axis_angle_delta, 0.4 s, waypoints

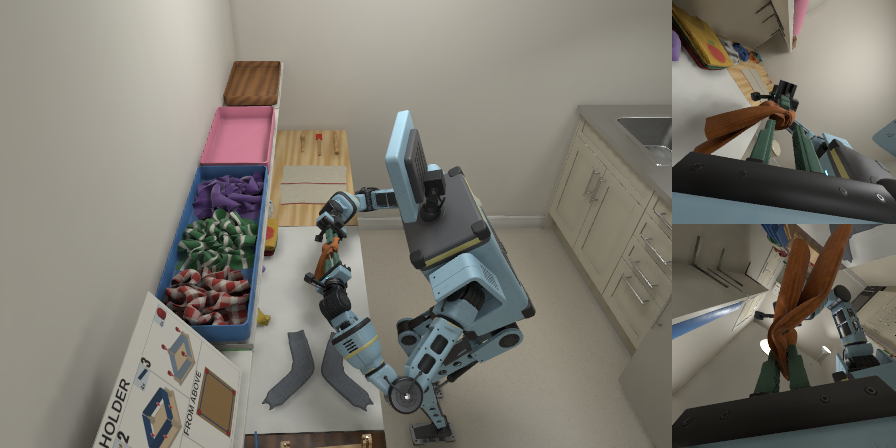R 453 -22 265, 2 99 11, -68 10 -72, 12. L 457 73 276, 0 -100 -7, -66 -5 75, 26. Base. Camera 518 1239 1348, -5 -78 -62, -100 5 2

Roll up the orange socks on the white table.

right position: 0.0 0.0 0.0; rotation: 0.08 -0.99 -0.11 17.7; gripper: 1.1
left position: 0.1 0.2 0.3; rotation: 0.09 0.99 0.08 17.6; gripper: 3.1
base: 0.0 0.0 0.0
